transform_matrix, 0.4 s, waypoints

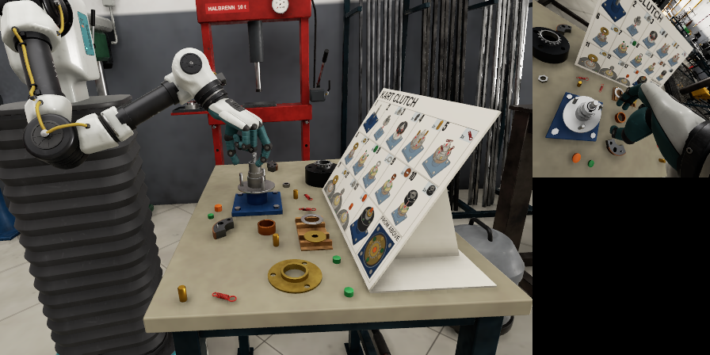R 447 -400 987, 1 0 -100, 87 -49 1, 41, tips 15 19 124, 24 75 125, 6 75 125, -10 41 66, -21 39 60. Base. Camera 344 -1102 1185, 19 93 -32, 97 -22 -5
matrix: 0.487 0.874 0.006 0.447 0.874 -0.487 -0.002 -0.400 0.001 0.006 -1.000 0.987; gripper: 0.041; thumb: 0.015 0.019 0.124; index: 0.024 0.075 0.125; middle: 0.006 0.075 0.125; ring: -0.010 0.041 0.066; little: -0.021 0.039 0.060
base: 0.000 0.000 0.000

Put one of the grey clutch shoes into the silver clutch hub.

matrix: 0.527 0.850 0.004 0.385 0.850 -0.527 -0.002 -0.464 0.000 0.005 -1.000 0.935; gripper: 0.042; thumb: 0.015 0.018 0.124; ring: -0.010 0.041 0.065
base: 0.000 0.000 0.001
